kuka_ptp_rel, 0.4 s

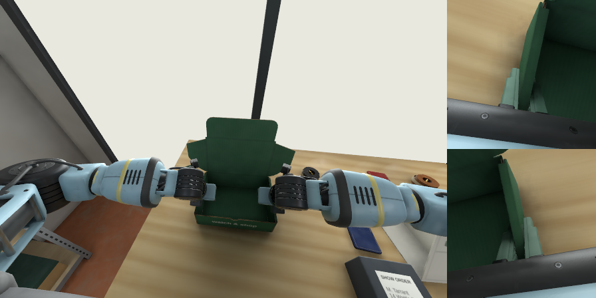R joints 103 36 -98 117 47 -79 -92, 496 -127 42, 45 0 -90, -1 -100 0, 9. L joints 99 34 -95 115 47 -80 -94, 497 118 30, 42 0 -91, 0 -100 0, 9. Torso joints 418. Base. Head 6 41. Camera 191 9 534, 75 8 -65, 10 -99 0

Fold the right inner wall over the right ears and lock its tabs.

R: PTP_REL {A1 -0.60, A2 -0.06, A3 -0.43, A4 -0.50, A5 -0.94, A6 0.61, A7 -0.19}
R: GRIP(7.9)
L: PTP_REL {A1 -0.01, A2 -0.02, A3 0.01, A4 -0.12, A5 0.04, A6 0.07, A7 -0.08}
L: GRIP(0.0)
